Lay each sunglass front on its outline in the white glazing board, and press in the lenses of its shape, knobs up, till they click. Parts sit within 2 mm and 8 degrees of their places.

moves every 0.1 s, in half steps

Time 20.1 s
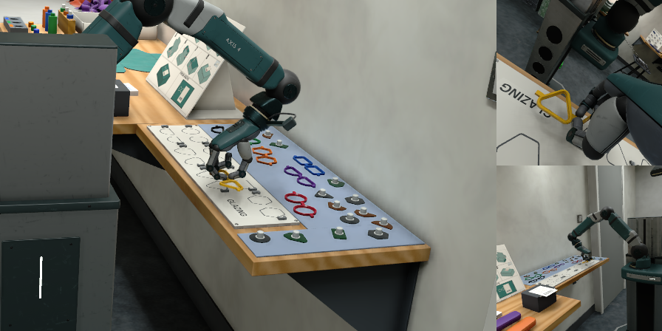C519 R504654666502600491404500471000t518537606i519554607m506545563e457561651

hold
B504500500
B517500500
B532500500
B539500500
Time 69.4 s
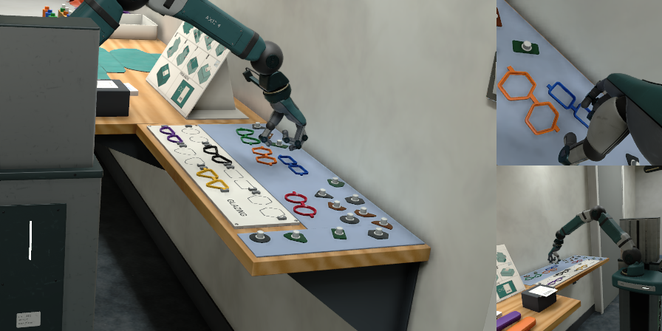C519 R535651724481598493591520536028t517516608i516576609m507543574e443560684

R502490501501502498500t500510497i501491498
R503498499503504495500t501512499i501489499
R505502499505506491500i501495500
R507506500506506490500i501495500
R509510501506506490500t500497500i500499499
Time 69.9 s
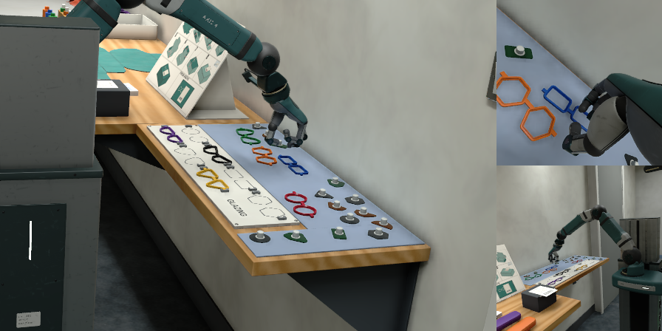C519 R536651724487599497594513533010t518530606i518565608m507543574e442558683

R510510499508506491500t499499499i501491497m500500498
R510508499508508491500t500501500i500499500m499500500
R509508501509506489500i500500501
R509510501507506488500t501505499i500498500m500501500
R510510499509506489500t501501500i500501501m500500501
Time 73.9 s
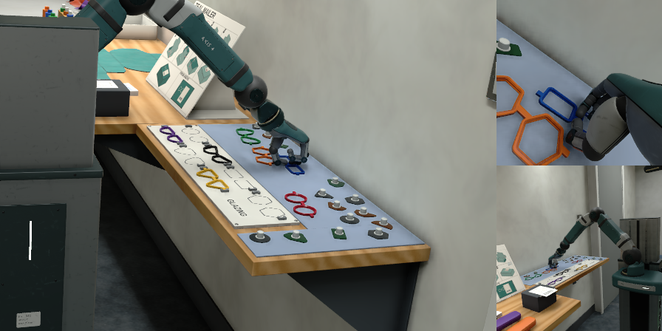C519 R542663726505599510596493526000t518535605i519553607m506544571e446562685

R494502499t500499500i500501500m500500501
R492498498t500496501i500503500
R492496498t500494501i499506500
R497492498t498484501i497520500m500500501
R498488499t498483507i496528510m500500502
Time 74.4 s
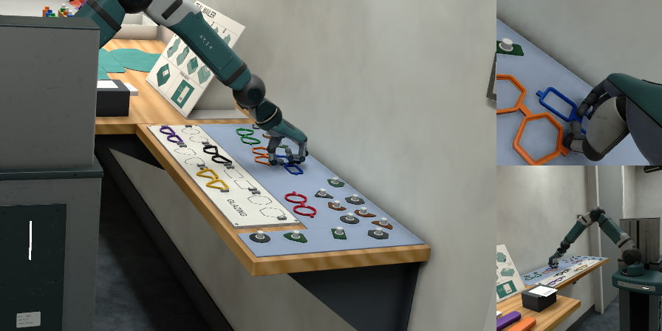C519 R541663726505599510596493526009t517528606i518561607m506544572e445561684

R498478499t499480515i496532518
R498468499499498502500t500479517i499522516
R494466499495496504500t501484511
R489470498492496509500t500491504i501502502
R481474496488494516500t499496500
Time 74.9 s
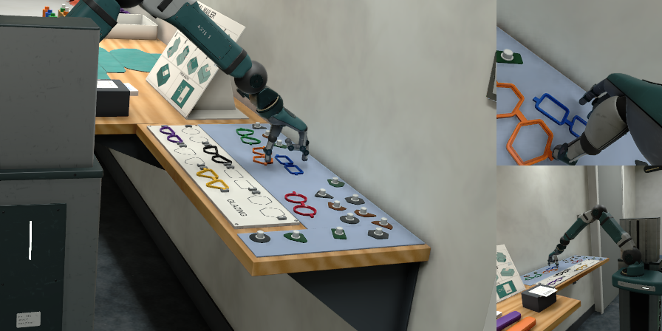C519 R539655725501600507596497528053t517501624i515594626m506544574e442558683

R476476493484490523500t500498500
R476478493484490523500t499499500
R478482494487490522500
R484486495491494515500
R490492497495496509500
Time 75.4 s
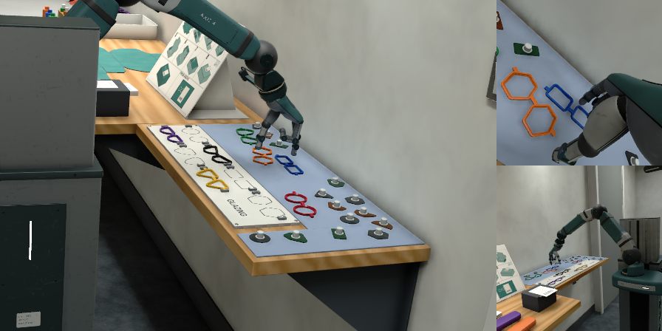C519 R533650723483598494592518535055t515499624i515594626m506544574e441558683

R496496500497498505500
hold
R500500500
hold
hold
R501504503
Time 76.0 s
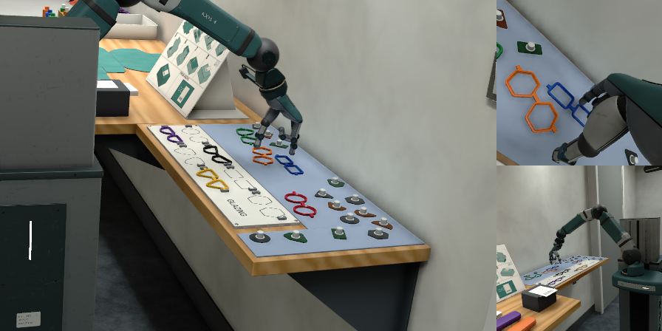C519 R532650723481598493591521535055t515499624i515594626m506544574e441558683

R502508504500498500500
R501514503
R501518503
R499520502
R500520500
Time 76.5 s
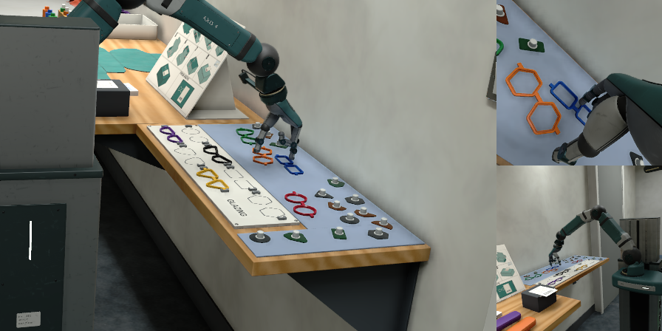C519 R532653724481598492591521536055t515499624i515594626m506544574e443559684

R500516500
R500510500
R495504497
R489500496
R487500495i500500499
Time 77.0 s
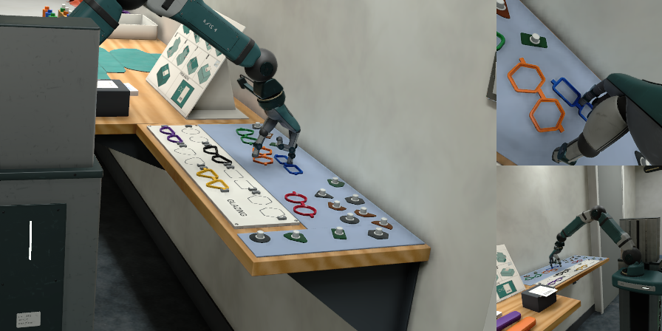C519 R531656723481598492591521536055t515499624i515594626m506544574e443559684

R489500496
R493500496500500500500
R498496499t500504500i500495499
R502490501t500509495i500487486
R503484502t500512488i501486483
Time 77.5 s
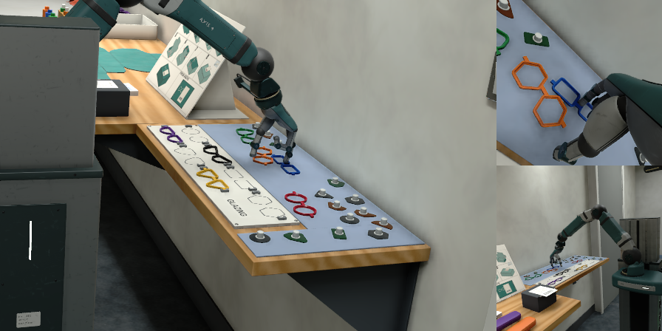C519 R530655723481598492591521536047t515503624i515587623m506544574e441558684

R502478501t500512483i501490485
R500476500t500509486i501491493
R500482500501500498500t501512492i501490498
R503490499502502497500t501510497i501488500
R504498500503504495500t502512499i501495500
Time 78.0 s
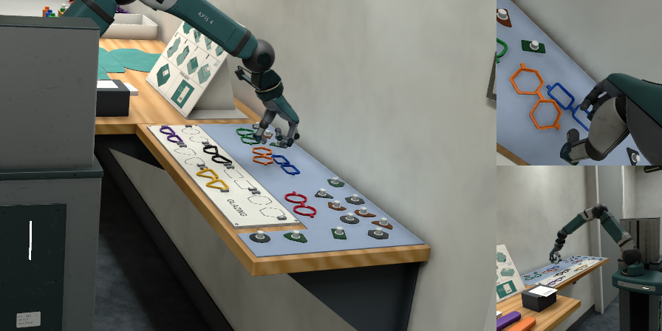C519 R530650723482598493591519536020t516522607i517569607m506544574e440557683

R505504499504506493500t501508500i500495500
R507508500507506492500
R510508499508506491500t499495500i500497500
R510508499509506489500t500500498i502491497m500500498
R510508499509506489500t500501500i500499500m500500501
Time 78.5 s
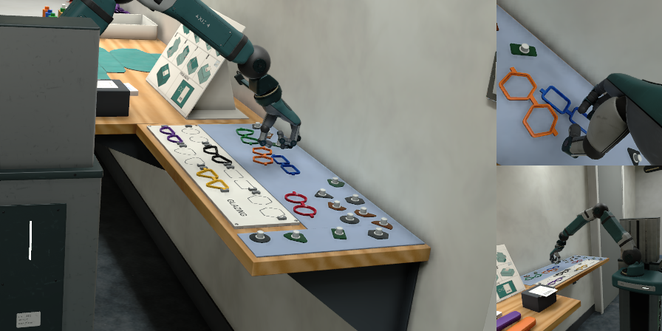C519 R533652723490599500594510531012t517526606i518562607m506543573e439556682

R507508500509506489500m500500501
R509510501508506491500t500501500i499501501m500500501
R509510501508506491500t500501500i499502501
R510510499509506489500i500501500
R508508498509506489500
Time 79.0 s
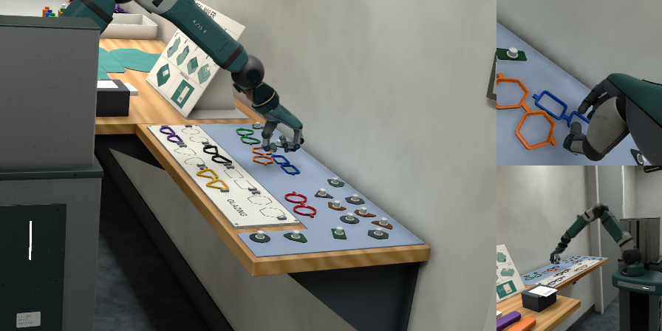C519 R536655723499600507597499526008t517530606i518563608m506543574e439556682

R507506500507506492500
R504506500505504496500
R503504499502502497500
hold
R500500500
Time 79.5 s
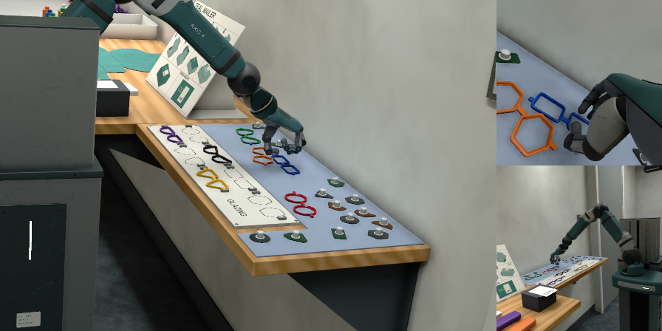C519 R537656723504599511597493523008t517530606i518563607m506543574e439556682

hold
hold
R500502507
R500506512
R502512513500498500500
R501518510
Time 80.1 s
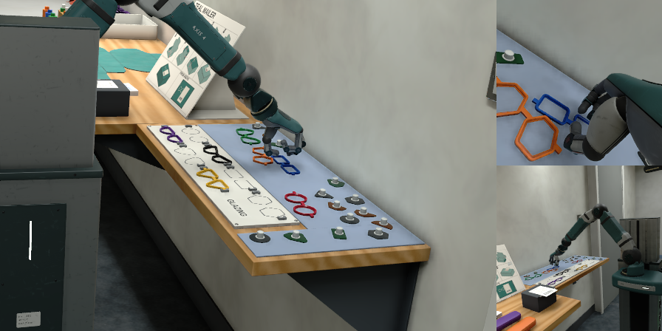C519 R537658725504599511597493524008t517530606i518563607m506543574e440557683

R499524506
R499526502
R500524500
R500520500
R500514500
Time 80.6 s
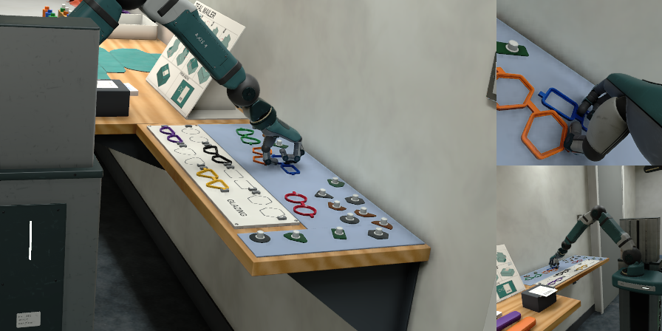C519 R537663726504599512597493524008t517530606i518563607m506543574e443559684

R500512500
R500512500t500505500i500495500
hold
hold
Ri501495500
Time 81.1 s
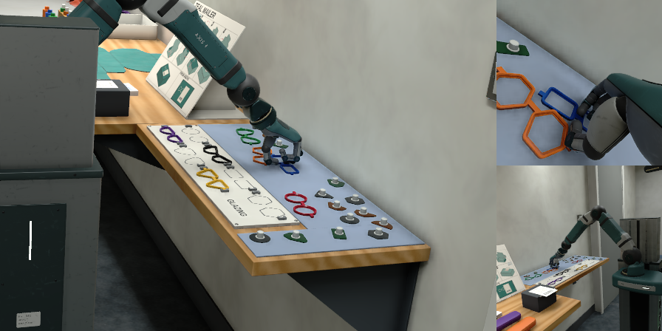C519 R537663726503599511597494524003t517533606i518559608m506543574e443559684

Ri501495500
Rt500499500i500498500
R501512498501500498500t501503498i500498498
Rt501504498i500498498m500500498
R500510500t501505498i501497498
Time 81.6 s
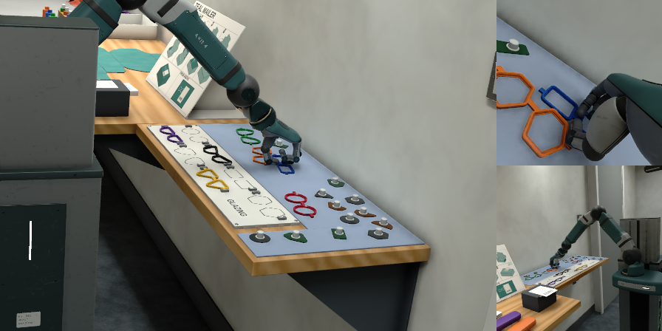C519 R537663726504599512597494524000t518535605i519555606m506543573e443559684

R502510501i500498500m500500498
Ri500498500m500500498
Rt500503500i500497500
Rt500504500i501496499m500500498
Rt500504499
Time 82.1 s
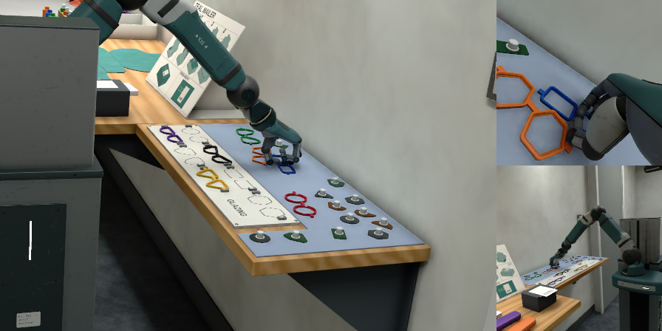C519 R537664726504599512597493524000t518536605i519554607m507544570e443559684

Rt500505498i501495498
hold
Rt500506498i501493497m500500499
hold
Rt500508497m500500498
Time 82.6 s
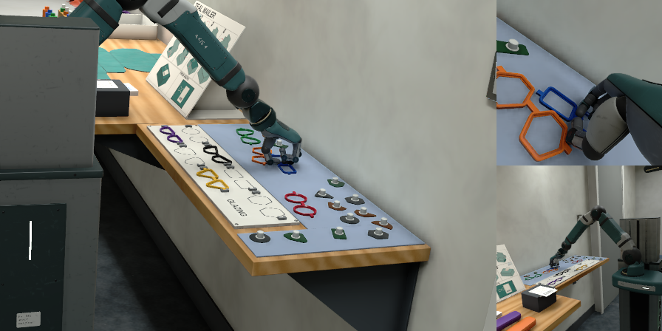C519 R537663726504599512597493524000t518536605i520554607m507544569e443559684

Ri501492496
hold
Rt500509496i501491495
hold
Rt501510495i502490494m500501499
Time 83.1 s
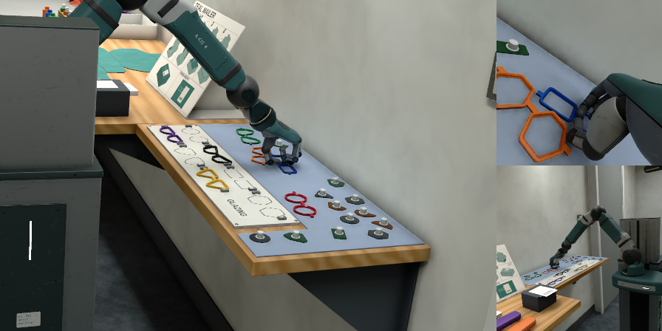C519 R537663726504599512597493524000t518536605i519554607m507544568e443559684

hold
Rt502512494i502489493m500501498
hold
hold
R500504500t502513494i502488493
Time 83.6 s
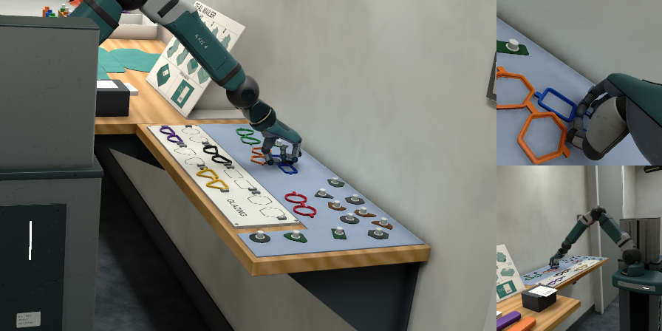C519 R537663726504599512597493524000t518537605i520554607m507545565e443559684

R500502500
R500496500t502514493i502487492m500500499
R498490499
R500480500t502516491i503484490m500500499
R498470499t502517490i503484489m500500499
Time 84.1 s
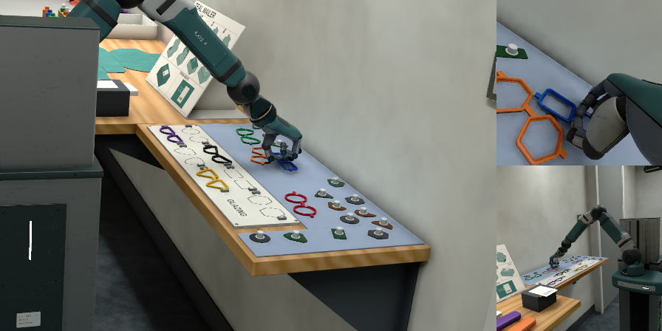C519 R537660726504599512597493524000t518537606i519554608m507545564e442558684

R495460497497498501500i503483488m500500499
R486454492495494501500t502518488m500500499
R468462483486486503500
R449470476478476506500
R431478468470466508500
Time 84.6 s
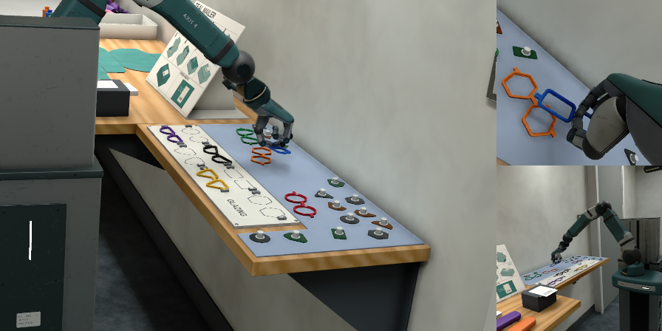C519 R529651721501600500593499537000t518537606i519554608m507545563e434553681

R417480460466460510500
R409482457465456512500
R407482456464452513500
R412482459466450514500
R424482464467450516500
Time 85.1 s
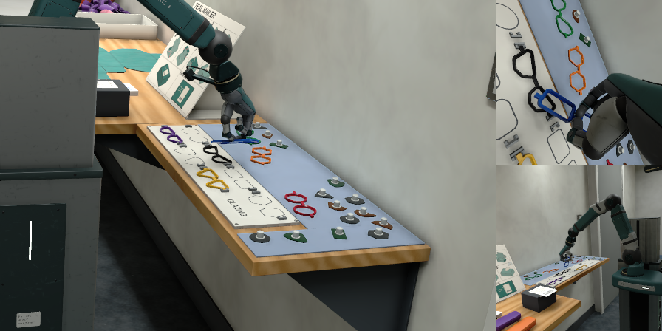C519 R505646709498595468568524569000t518537606i519554608m507545563e419545675

R441482474470448515500
R463484485472446516500
R480484495474444517500
R493484500475444518500
R497486501478444517500
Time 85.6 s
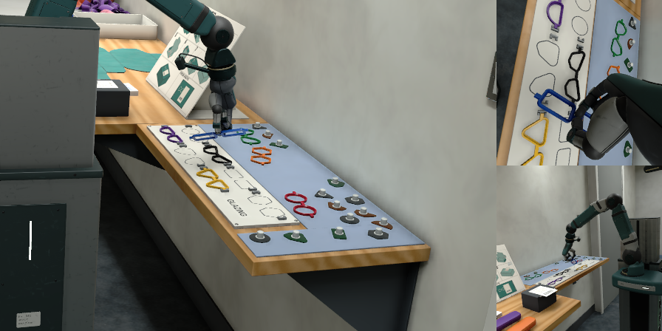C519 R498641705507585448523549584000t518537606i519554608m507545563e417545675

R499490502480444518500
R499496502484444519500
R499498502486444520500
R497500501488444521500
R498504499489444522500
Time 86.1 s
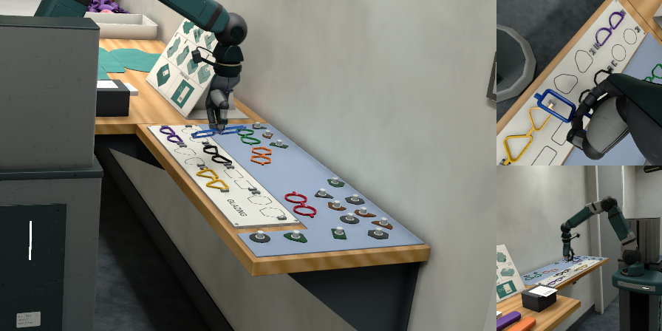C519 R498640705522580444471560574000t518537606i519554608m507545563e423547679

R498508499491446523500
R498512499493446524500
R498516499496446523500
R499518497497446524500
R499518497499448525500
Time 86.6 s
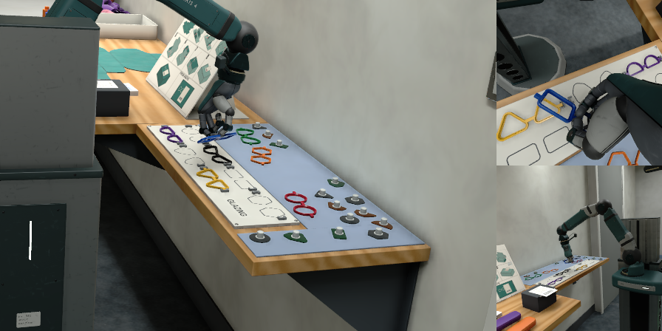C519 R498644705530583454427552545000t518537606i519554608m507545563e431551683

R499518497501448526500
R499518497504450528500
R501518498506450529500
R503518499508452530500
R501518498510454529500
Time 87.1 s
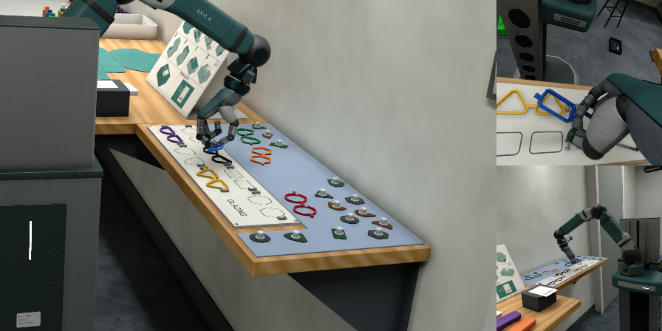C519 R498649705524593472404527508000t518537606i519554608m507545563e439557686

R502518497512454530500
R504518498514456532500
R504516498513462529500
R503514499513470524500
R500510500509478517500
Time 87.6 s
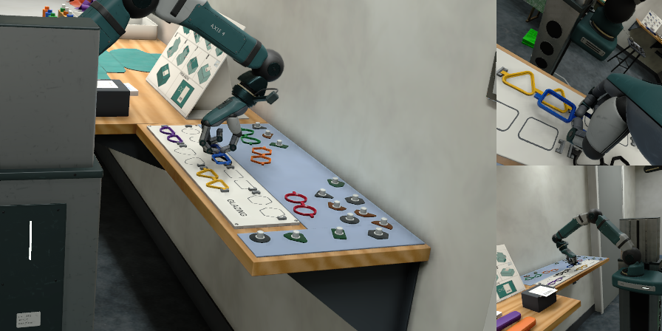C519 R498653705506599489403504476000t518537606i519554608m507545563e447564688

R502506501506488510500
R500502500501494505500
hold
hold
hold
B496500500
